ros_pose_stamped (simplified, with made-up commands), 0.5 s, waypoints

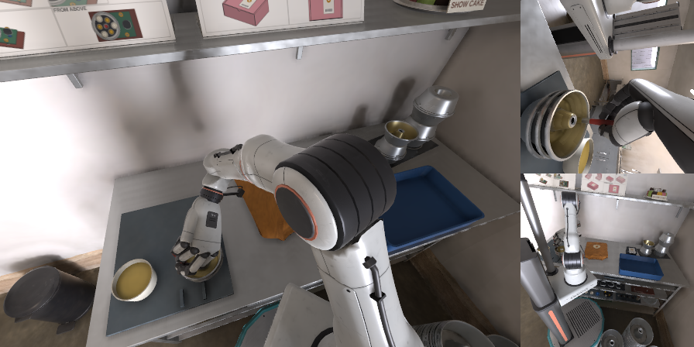R 93 473 1023, -58 45 -68, -68 -73 10, 7, tips 20 51 176, 33 79 178, 9 78 179, -15 61 79, -32 59 72. Base. Head 26 50. Camera 9 192 1645, 58 28 -77, 44 -90 0
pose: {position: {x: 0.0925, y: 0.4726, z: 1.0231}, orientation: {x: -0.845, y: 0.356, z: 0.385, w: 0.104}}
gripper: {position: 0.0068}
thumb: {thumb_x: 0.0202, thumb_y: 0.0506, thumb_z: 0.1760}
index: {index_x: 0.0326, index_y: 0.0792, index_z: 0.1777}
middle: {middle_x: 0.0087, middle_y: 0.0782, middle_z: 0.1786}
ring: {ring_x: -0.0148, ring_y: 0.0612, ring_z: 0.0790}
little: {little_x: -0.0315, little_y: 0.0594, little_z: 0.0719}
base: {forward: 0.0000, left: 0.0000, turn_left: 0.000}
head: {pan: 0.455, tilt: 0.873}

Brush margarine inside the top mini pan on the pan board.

pose: {position: {x: 0.1239, y: 0.5437, z: 1.0235}, orientation: {x: -0.844, y: 0.356, z: 0.388, w: 0.104}}
gripper: {position: 0.0000}
thumb: {thumb_x: 0.0241, thumb_y: 0.0762, thumb_z: 0.1669}
index: {index_x: 0.0299, index_y: 0.0643, index_z: 0.1718}
middle: {middle_x: 0.0082, middle_y: 0.0694, middle_z: 0.1742}
ring: {ring_x: -0.0151, ring_y: 0.0615, ring_z: 0.0784}
little: {little_x: -0.0304, little_y: 0.0586, little_z: 0.0723}
